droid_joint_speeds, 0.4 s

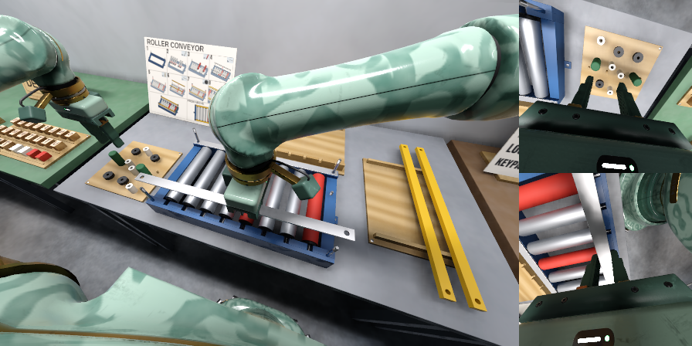R joints 120 -4 -97 107 134 -94 45, 330 80 150, 0 -3 -100, -100 0 0, 21. L joints 98 91 -78 105 134 -121 55, 399 516 157, 0 0 -100, 1 100 0, 43. Torso joints 250. Base. Head 17 52. Camera 176 23 470, 59 18 -79, 30 -95 0

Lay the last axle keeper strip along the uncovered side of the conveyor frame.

[-0.03, -0.03, -0.02, -0.02, -0.04, 0.02, 0.00, 1.00, 0.00, 0.00, 0.00, 0.00, 0.00, 0.00, -0.01, 0.60, 0.000, 0.000, 0.000, 0.000, 0.00, 0.00]
